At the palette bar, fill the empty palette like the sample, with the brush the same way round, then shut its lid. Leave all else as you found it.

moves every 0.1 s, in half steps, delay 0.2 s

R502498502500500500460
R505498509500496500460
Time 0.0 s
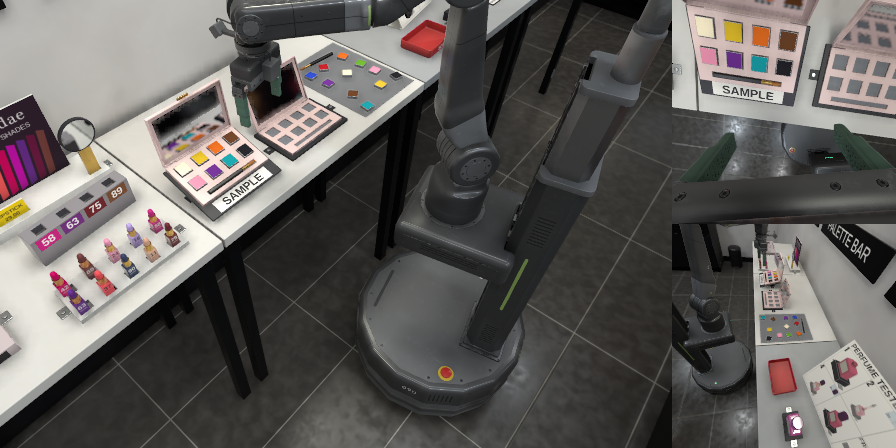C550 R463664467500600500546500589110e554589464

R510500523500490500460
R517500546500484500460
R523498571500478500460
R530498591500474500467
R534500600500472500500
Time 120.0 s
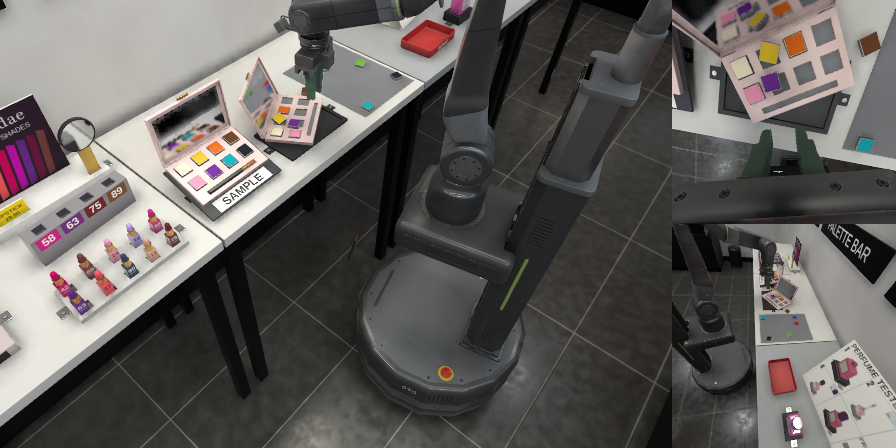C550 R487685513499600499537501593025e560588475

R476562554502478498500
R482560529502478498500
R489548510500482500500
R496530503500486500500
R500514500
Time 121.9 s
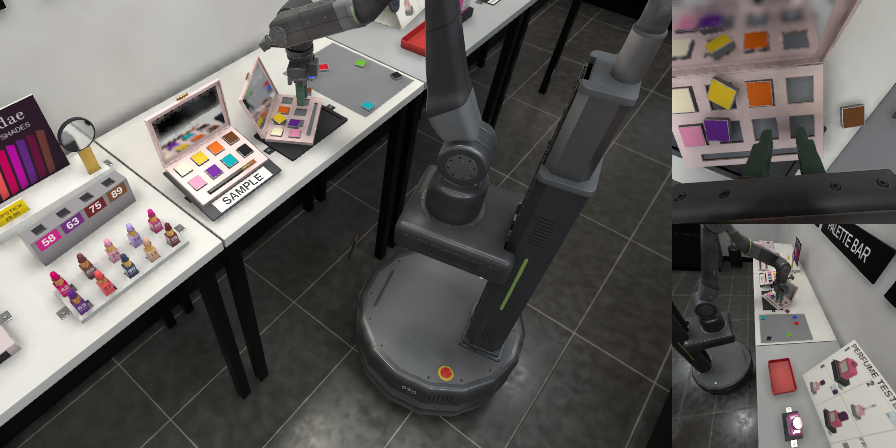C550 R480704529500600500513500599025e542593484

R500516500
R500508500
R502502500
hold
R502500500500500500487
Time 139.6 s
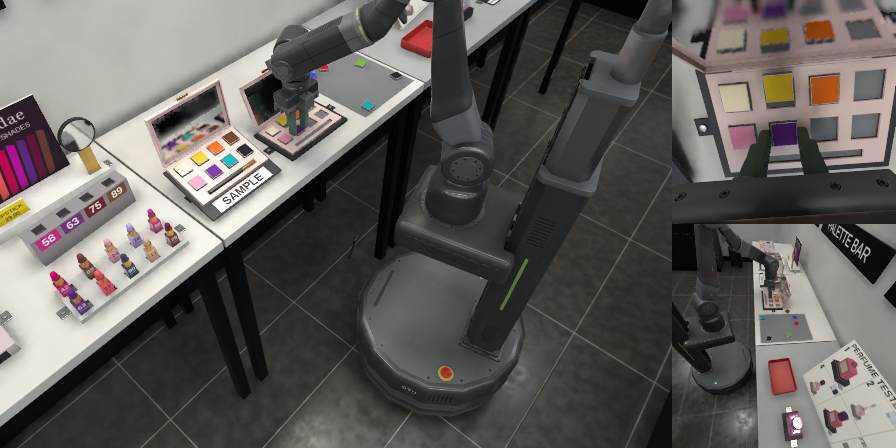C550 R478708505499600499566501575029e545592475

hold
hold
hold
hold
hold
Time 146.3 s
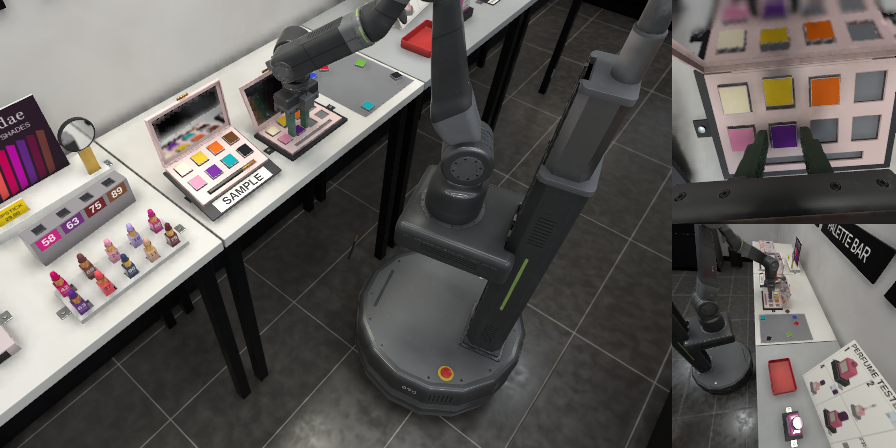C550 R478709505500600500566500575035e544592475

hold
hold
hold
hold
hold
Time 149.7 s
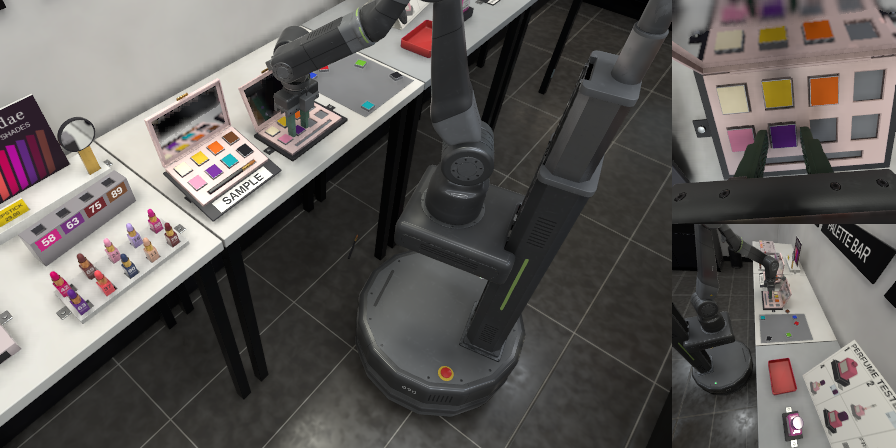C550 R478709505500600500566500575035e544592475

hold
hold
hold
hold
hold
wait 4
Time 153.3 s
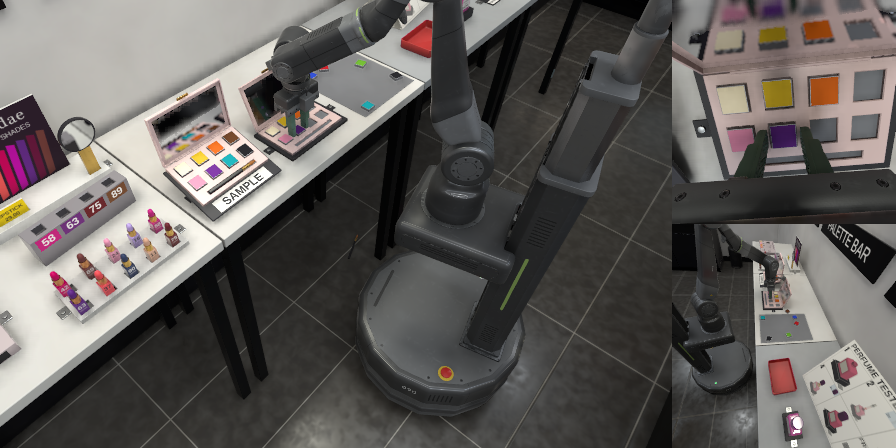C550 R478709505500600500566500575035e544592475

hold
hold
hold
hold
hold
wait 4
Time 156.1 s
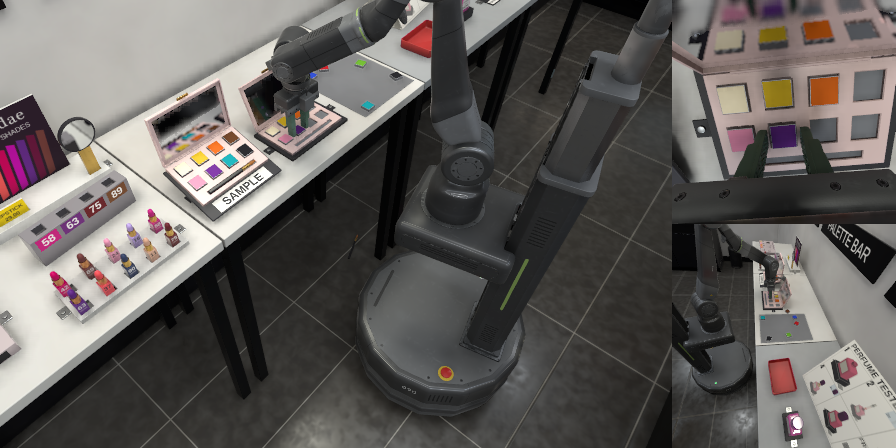C550 R478709505500600500566500575035e544592475

hold
hold
hold
hold
hold
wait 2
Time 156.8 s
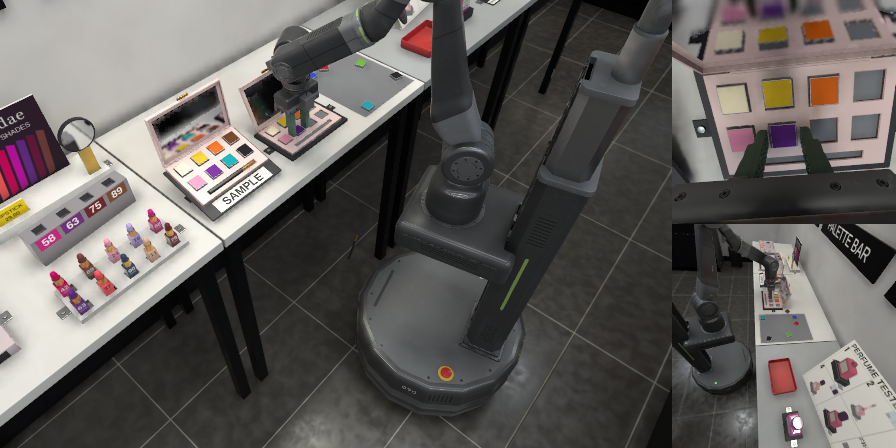C550 R478709505500600500566500575035e544592475

hold
hold
hold
hold
hold
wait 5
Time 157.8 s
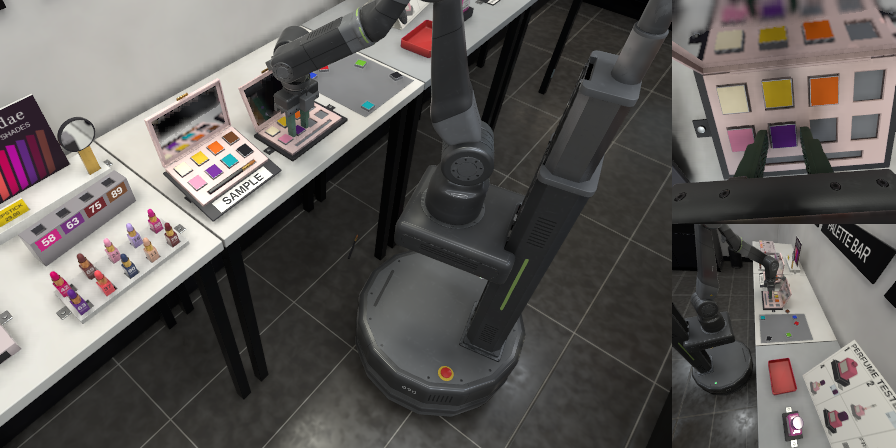C550 R478709505500600500566500575035e544592475

hold
hold
hold
hold
hold
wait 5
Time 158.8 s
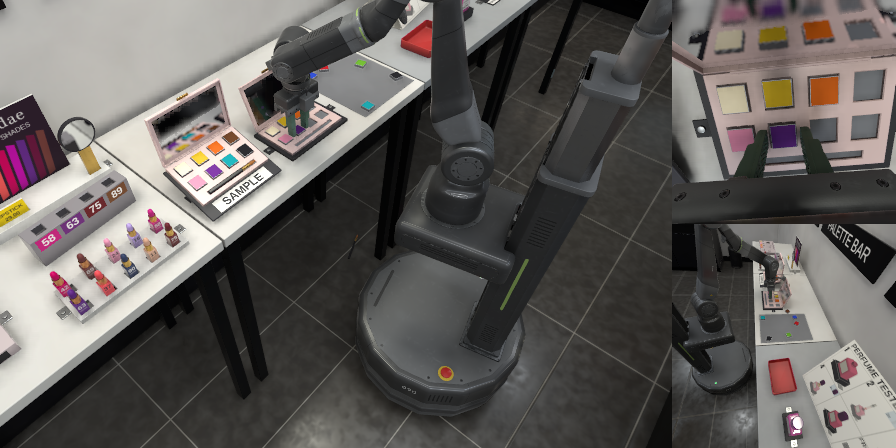C550 R478709505500600500566500575035e544592475

hold
hold
hold
hold
hold
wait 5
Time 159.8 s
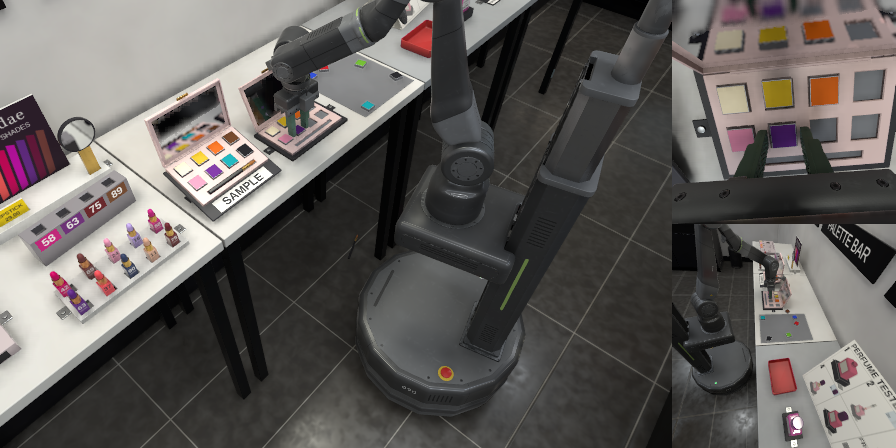C550 R478709505500600500566500575035e544592475

hold
hold
hold
hold
hold
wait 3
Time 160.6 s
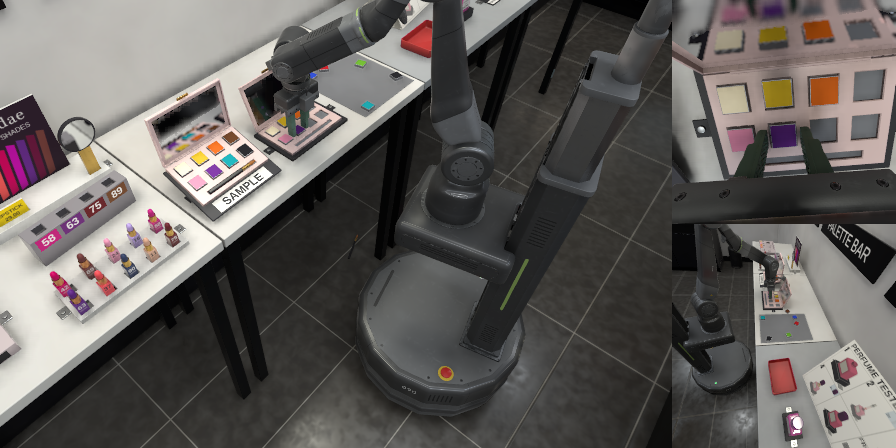C550 R478709505500600500566500575035e544592475

hold
hold
hold
hold
hold
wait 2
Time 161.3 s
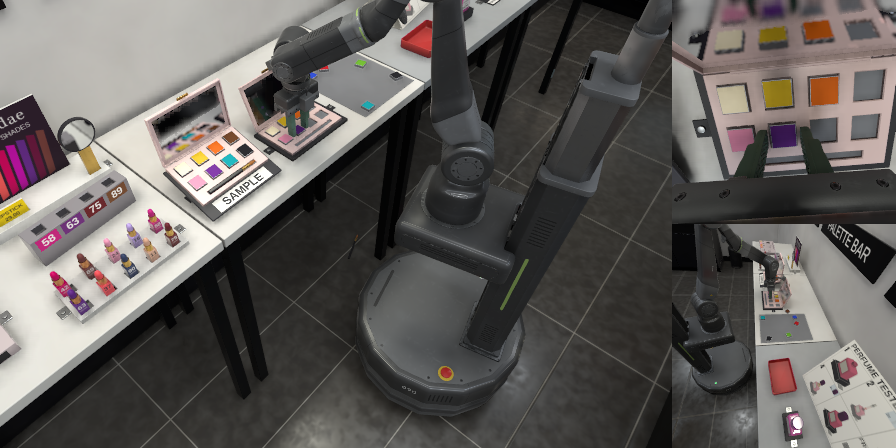C550 R478709505500600500566500575035e544592475

hold
hold
hold
hold
hold
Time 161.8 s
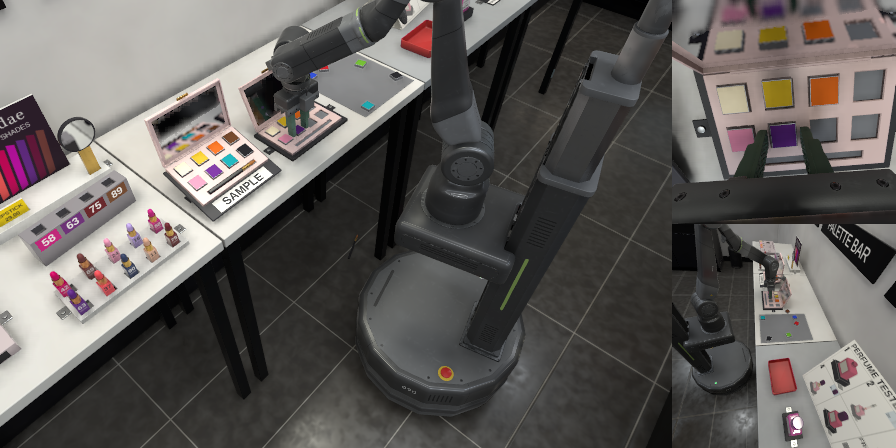C550 R479709505500600500566500575035e544592475

hold
hold
hold
hold
hold
hold
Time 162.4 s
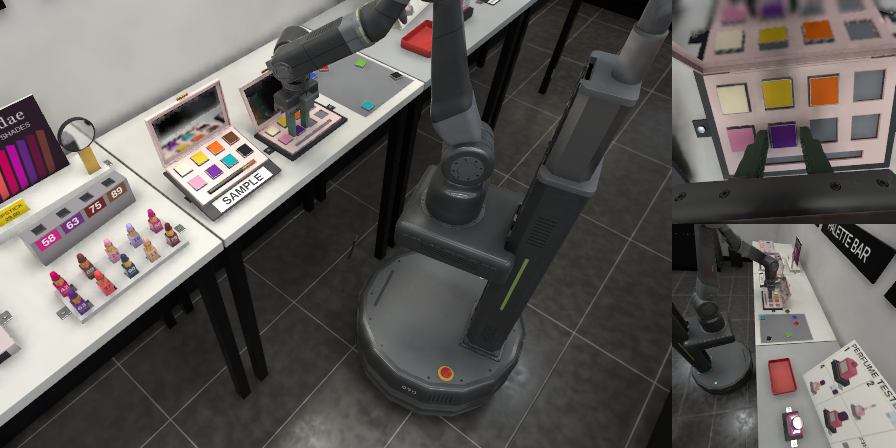C550 R479709505500600500566500575035e544592475

hold
hold
hold
hold
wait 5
R502512500498500500490
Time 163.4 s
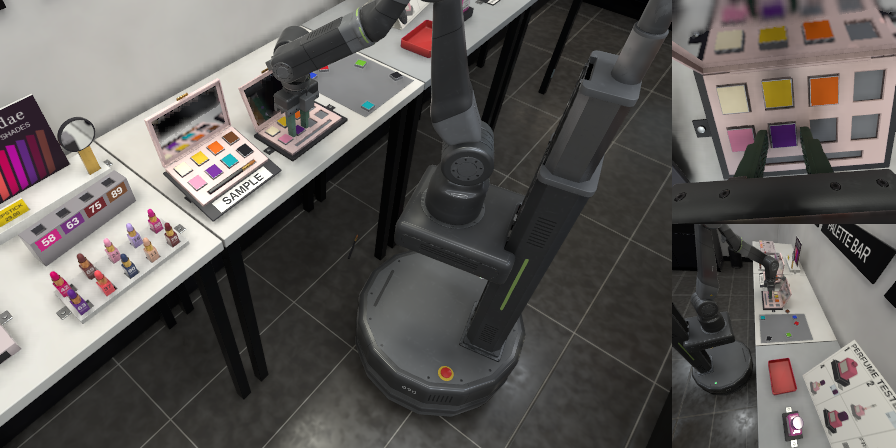C550 R479709505500600500566500575035e544592475

hold
hold
hold
hold
hold
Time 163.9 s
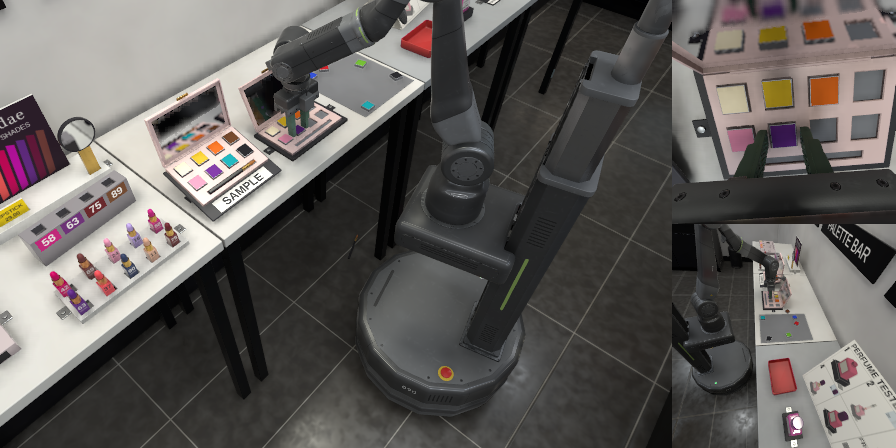C550 R479709505500600500566500575035e544592475

hold
hold
hold
R500500500500500500500
hold
R502500500
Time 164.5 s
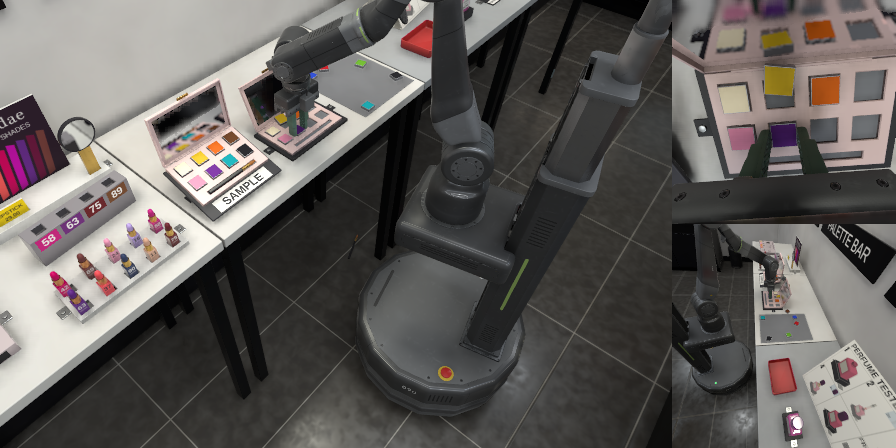C550 R478709505498600499566501575028e544592475

R502500500500502498507
hold
hold
hold
hold
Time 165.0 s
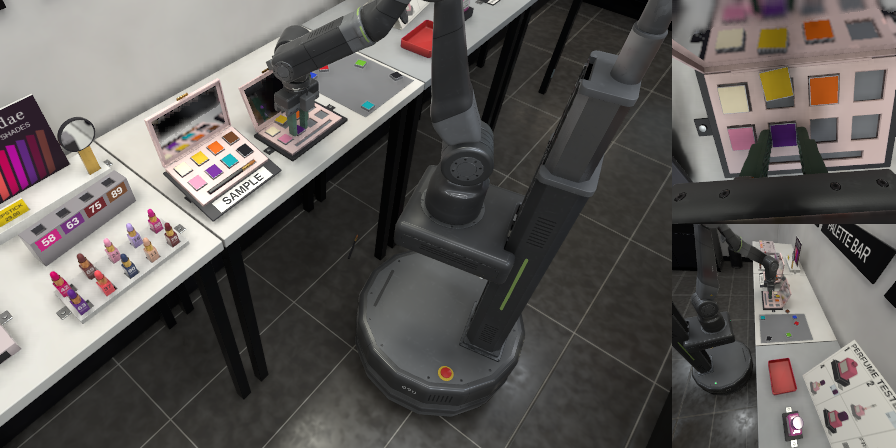C550 R478708505499600499566501575028e545592475

R500500500
R501500496496500503500
hold
hold
R502500500500500500500
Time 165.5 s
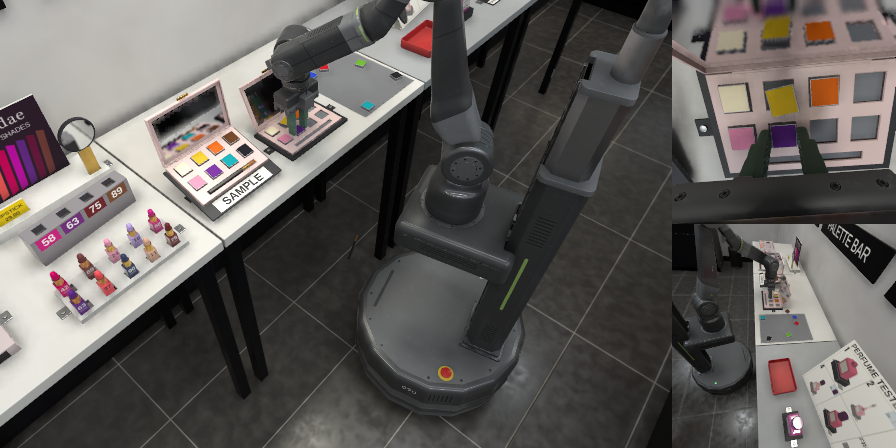C550 R478708505497600499566503575029e545591475

hold
hold
hold
R504500497
hold
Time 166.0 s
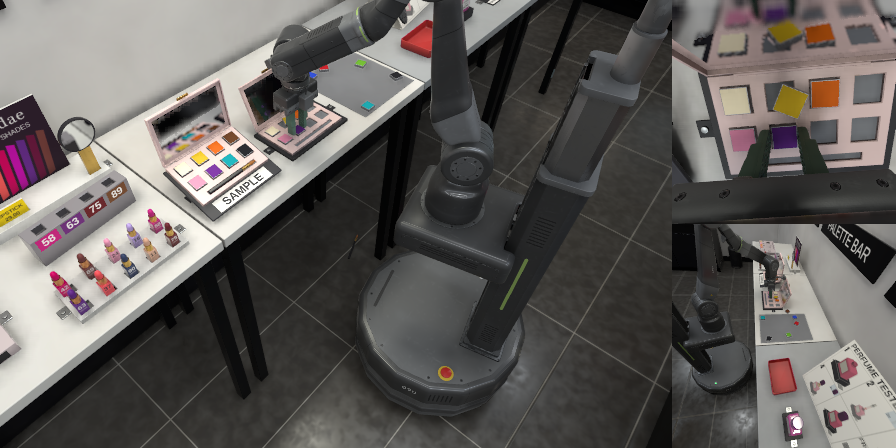C550 R478708505497600498565504576029e545591475

hold
hold
hold
hold
R500498500498500502500
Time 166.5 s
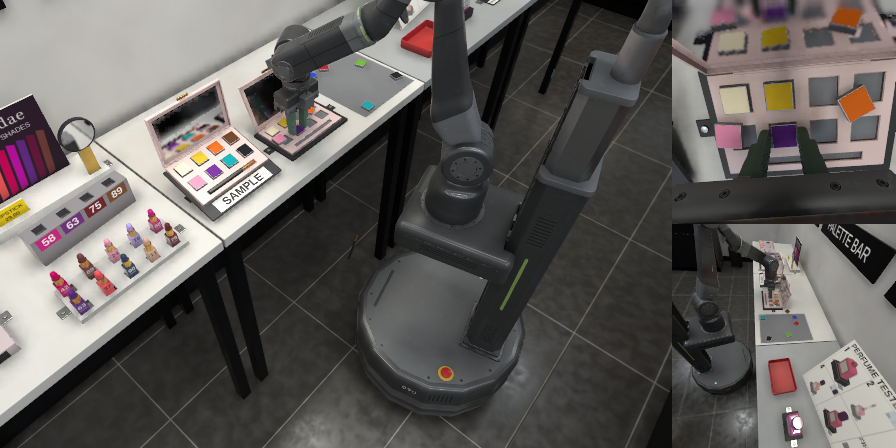C550 R478708505498600500566501575028e545592475

hold
hold
R500504498498500502500
hold
hold
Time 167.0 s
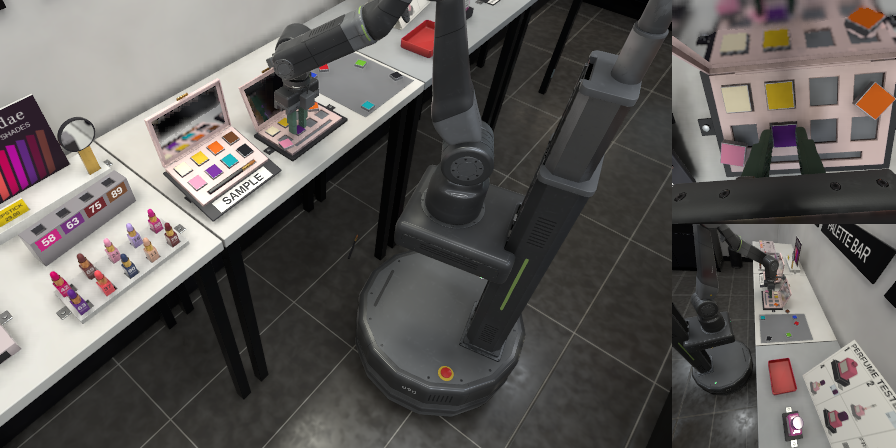C550 R478708505496600499565503576026e546591475

hold
hold
hold
hold
hold
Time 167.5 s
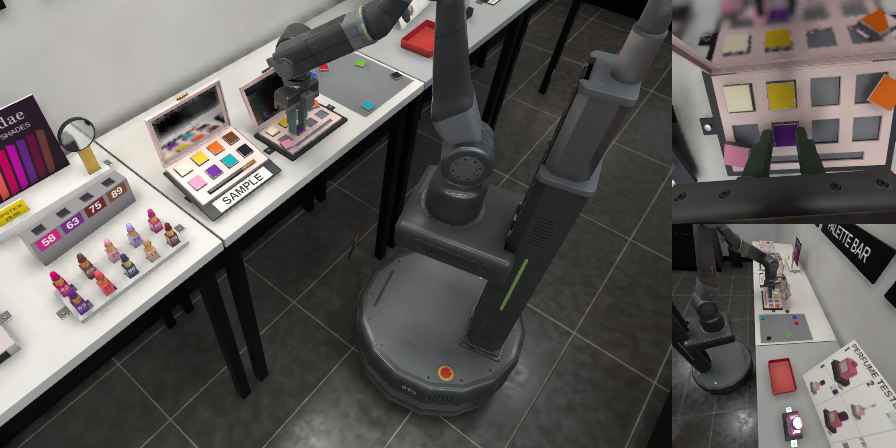C550 R478707505496600498565504576025e546591475

hold
hold
hold
hold
hold
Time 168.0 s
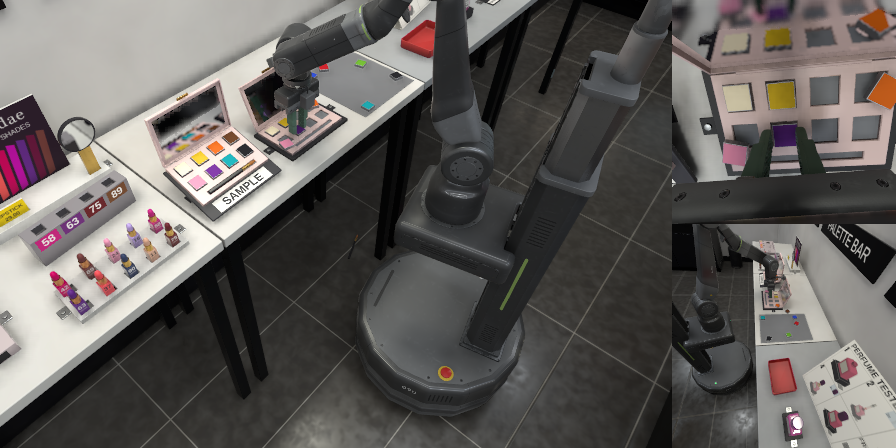C550 R478707505496600498565504576026e546591475

hold
hold
hold
hold
hold
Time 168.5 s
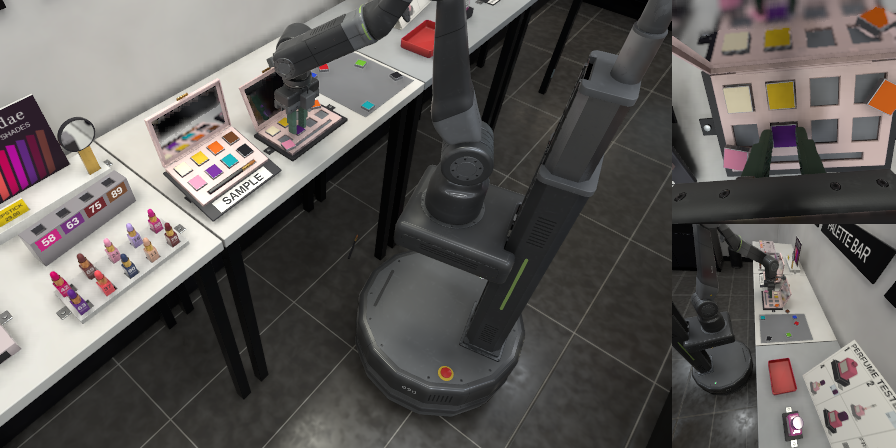C550 R478707505496600498565504576026e546591475

R502486500502500498500
R502474500503500495500
R500476500
R500490500500498498500
R500498500
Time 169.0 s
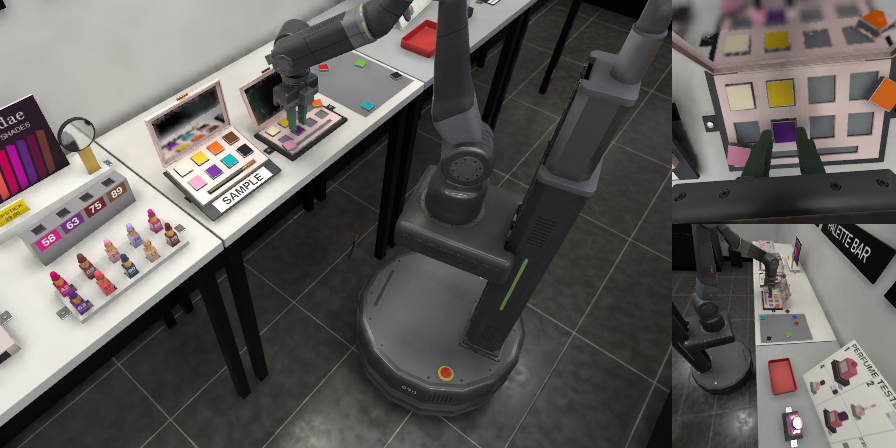C550 R478704505498600500566501576026e547591475

R502500500500500500500
hold
hold
hold
hold
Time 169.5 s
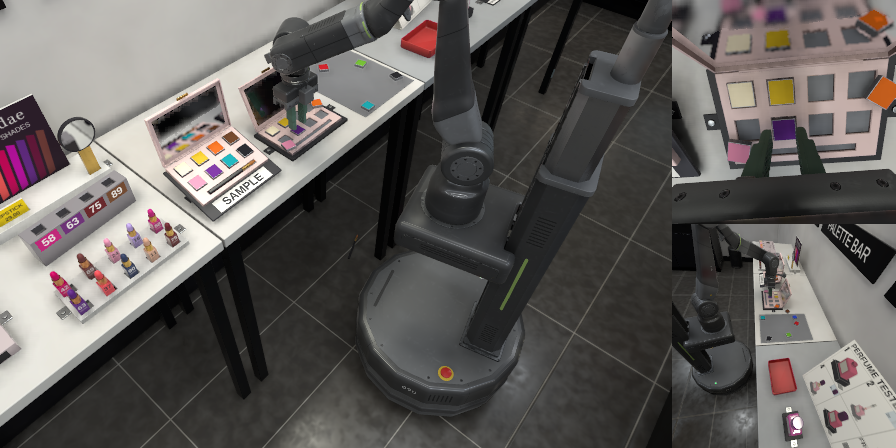C550 R478704505499600500565501576026e547591475

hold
hold
hold
hold
hold
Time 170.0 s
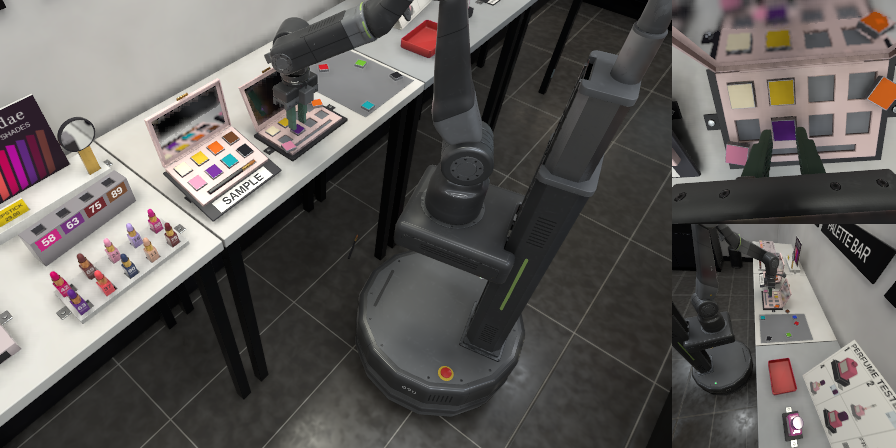C550 R478704505499600499565501576026e547591475

hold
hold
hold
R509502533
R516504564
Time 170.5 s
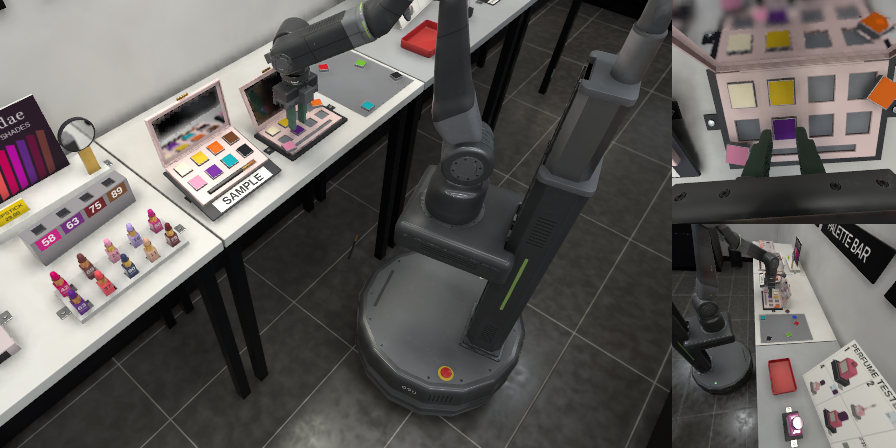C550 R478704505499600499565501576026e547591475

R516508566
R515512546
R510516523
R505516507
R502512500
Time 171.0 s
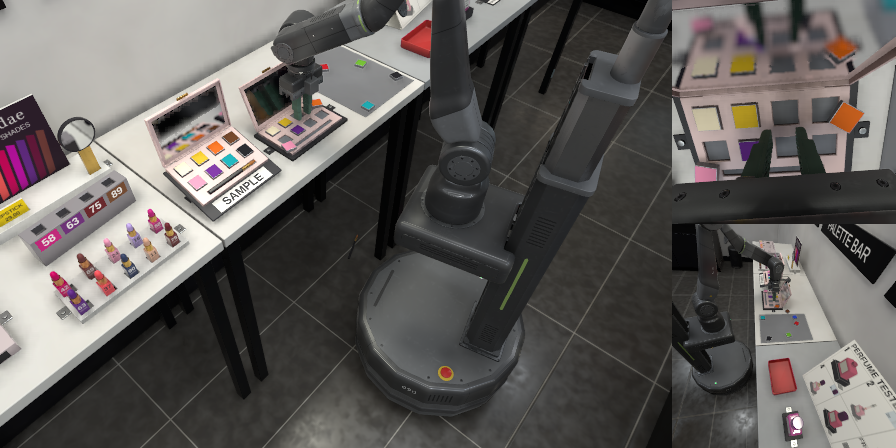C550 R481707518499600499565502576026e545592480

R502508500
hold
hold
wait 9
R500494500
R500488500500502500500
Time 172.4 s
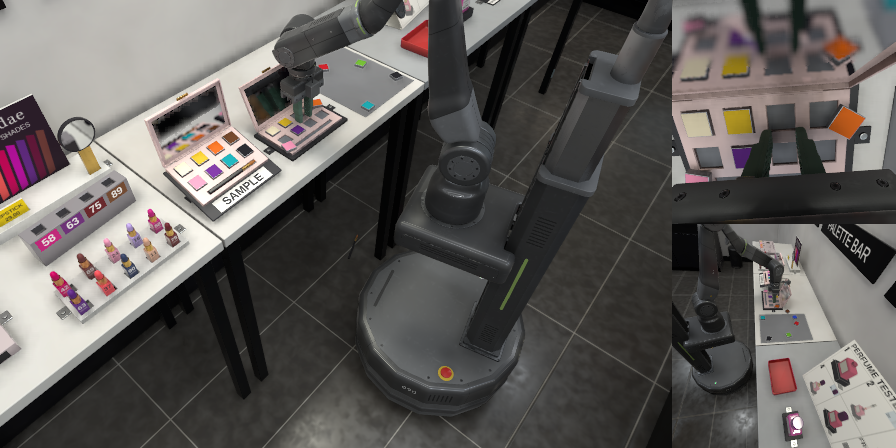C550 R481709518499600500565501576026e544592480

R502478500500508500500
R505472503500516500512
R513472518500526500500
R519476531500536500500
R522484539500540500500
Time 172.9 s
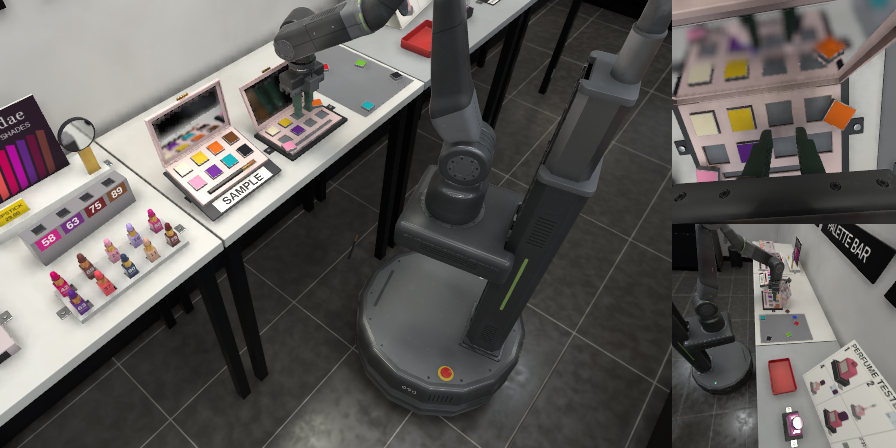C550 R482703519499600500573501568032e547591480

R522492539500538500500
R522498537500538500500
R521500531500538500500
R516500524502530500500
R513500518502522500500
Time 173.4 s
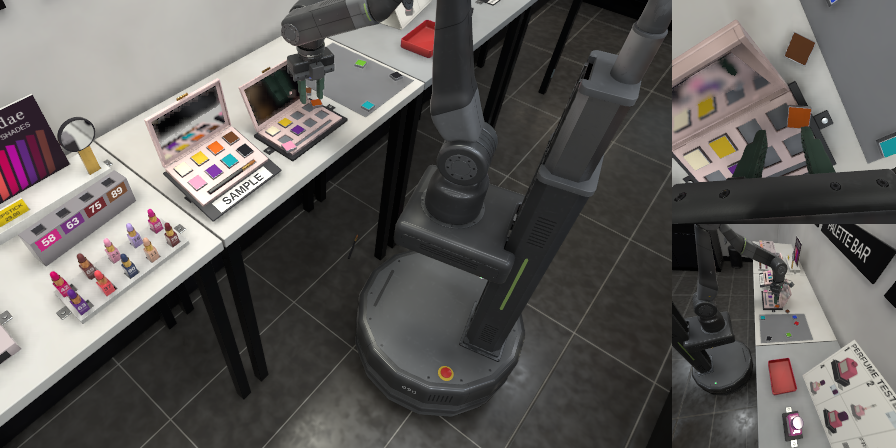C550 R487701529499600500593501537038e549591482

R508502513500512500500
R505502507
R503500504
hold
hold
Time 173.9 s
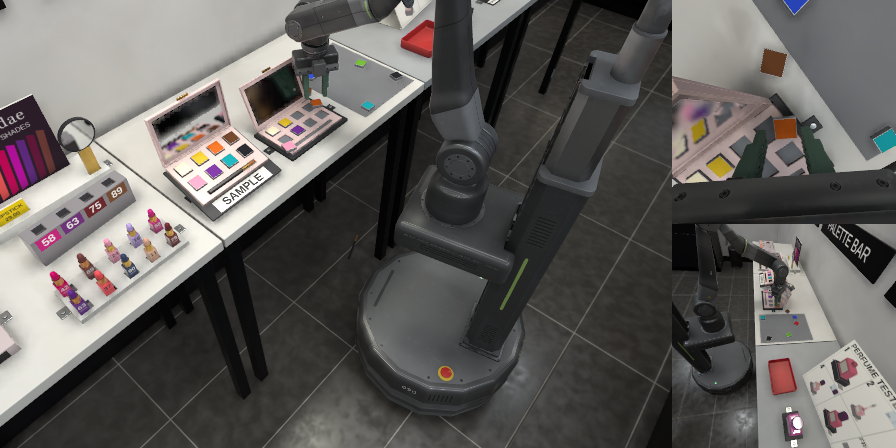C550 R489702533499600500596501528038e549591484

R502500498
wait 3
R502508498500500498500
R504518497
R502522500500500498500
R502520500
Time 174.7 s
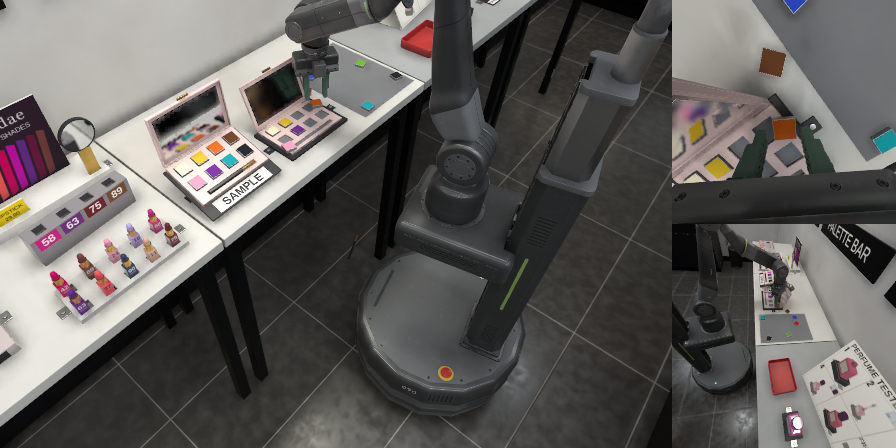C550 R490704532500600500596500528038e548592484

R502514500
R502508498
R500504500
hold
hold
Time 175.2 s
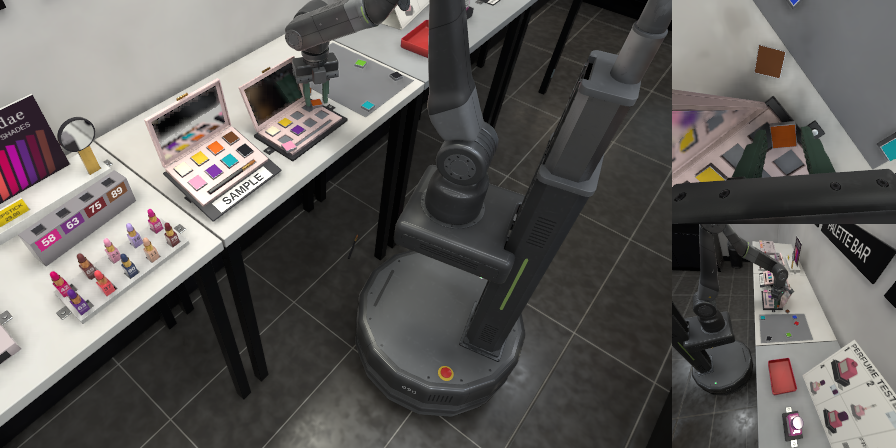C550 R490708532500600500596500528038e546592485

R502498498500500500488
hold
hold
hold
hold
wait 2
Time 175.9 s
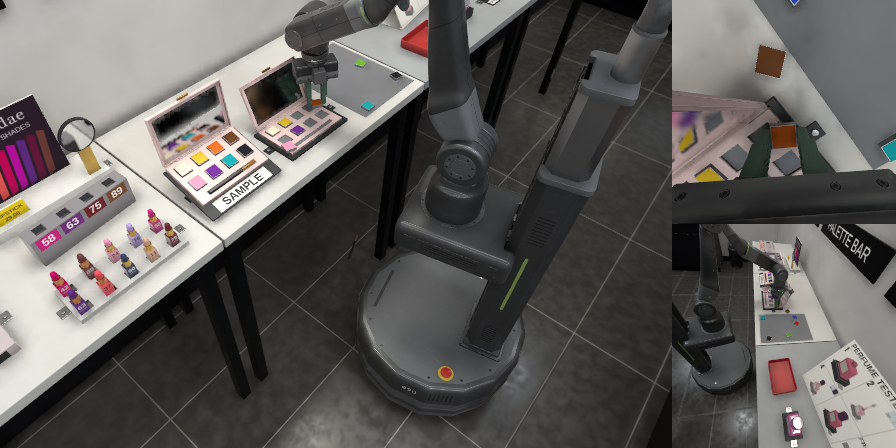C550 R489707532500600500596500528028e546593485

hold
hold
R502494500
R502488500
R497482496502492500500
R493480491500484500500
